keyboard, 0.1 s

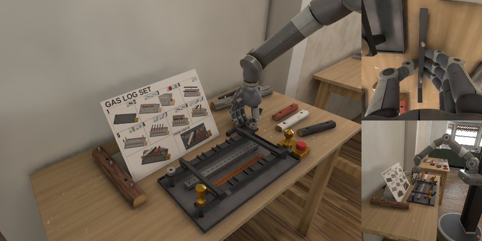R 250 617 933, -4 100 5, -61 -6 79, 10, tips 0 -19 176, 30 14 178, 0 15 178, -30 15 178. Base. Camera 644, -3 54 84, 100 6 0

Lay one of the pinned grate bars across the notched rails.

> x10 thumb 0 10 -9 index 0 -6 -3 middle 0 -6 -3 ring 0 -6 -3
